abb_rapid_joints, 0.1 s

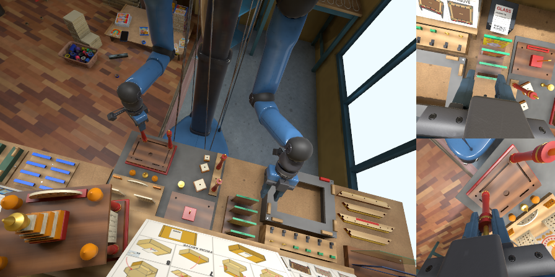R joints 3 -12 122 1 -110 -147, 353 -228 996, 0 1 -100, 59 81 1, 23. L joints 18 10 112 8 -98 -16, 540 338 1092, 42 0 -91, 0 -100 0, 39. Torso joints 845. Base. Camera 764 65 1822, -47 1 -89, -22 97 13
T_ROB_R: MoveAbsJ [3.1,-11.9,121.7,0.7,-109.6,-146.8], vmax, fine, tool0;
T_ROB_R: g_MoveTo 22.8;
T_ROB_L: MoveAbsJ [18.5,9.6,112.4,7.6,-98.2,-15.6], vmax, fine, tool0;
T_ROB_L: g_MoveTo 38.8;
Set_torso [845.0];
Set_base [0.0,0.0,0.0];

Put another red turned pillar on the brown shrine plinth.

T_ROB_R: MoveAbsJ [8.0,-13.1,121.9,0.2,-108.9,-156.4], vmax, fine, tool0;
T_ROB_R: g_MoveTo 0.0;
T_ROB_L: MoveAbsJ [18.5,9.6,112.3,7.6,-98.2,-15.6], vmax, fine, tool0;
Set_base [-0.2,0.2,0.0];
